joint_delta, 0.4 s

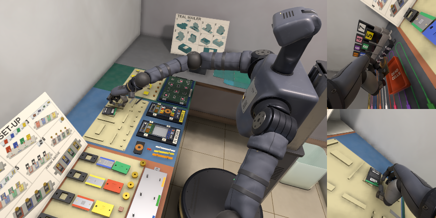R joints 75 11 -86 63 38 -58 61, 718 -16 33, 12 1 -99, 99 6 12, 4, tips 18 33 106, 18 61 108, 6 43 74, -10 40 66, -21 39 60. L joints 15 50 23 72 30 -56 -26, 513 744 64, 6 48 -87, -97 -17 -16, 0, tips 18 -40 105, 19 -52 108, 7 -45 63, -10 -43 56, -22 -42 51. Torso joints 642. Base. Camera 330 800 790, 13 -75 -65, -96 -25 10

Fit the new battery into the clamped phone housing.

R487481498462495530486499t500500500i500500500m500500499r500500500l500500500 L538514481432515531467500t501489493i503513490m500500500r500500500l500500500
